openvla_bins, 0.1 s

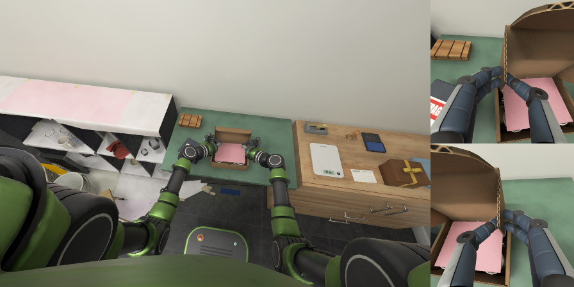R 189 -4 964, -3 -42 91, 100 2 4, 0, tips 0 -7 145, 12 8 147, -12 8 145. L -6 -25 974, 22 -41 88, 97 20 -15, 0, tips 0 8 145, 12 -7 146, -12 -7 146. Base. Camera 984, 0 -51 -86

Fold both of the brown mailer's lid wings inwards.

127 132 129 138 129 129 0 128 128 128 128 128 128 128 129 128 127 133 129 138 128 125 0 128 128 128 128 128 127 128 128 128 128 128 128
